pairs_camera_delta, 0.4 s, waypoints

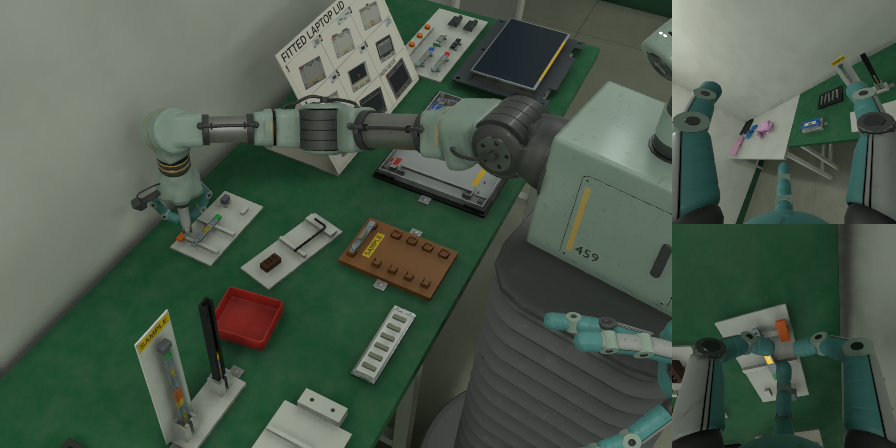R -301 -1 1516, -1 70 72, -27 -69 67, 23, tips 0 -20 133, 17 10 132, -17 10 132. L 231 144 734, -99 6 9, 5 -50 87, 142, tips 0 82 147, 71 -41 147, -71 -41 147. Base. Camera 1881, 0 -70 -72

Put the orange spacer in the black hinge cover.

R: position x=-1 y=+17 z=+16 rotation rx=-2.7 ry=-2.6 rz=-7.9 grip=+1 thumb thumb_x=+0 thumb_y=+0 thumb_z=+0 index index_x=-1 index_y=-1 index_z=+0 middle middle_x=+0 middle_y=+0 middle_z=+0 | L: position x=+0 y=+0 z=+0 rotation rx=+0.0 ry=-0.1 rz=+0.1 | base forward=+0 left=+0 turn_left=+0.0
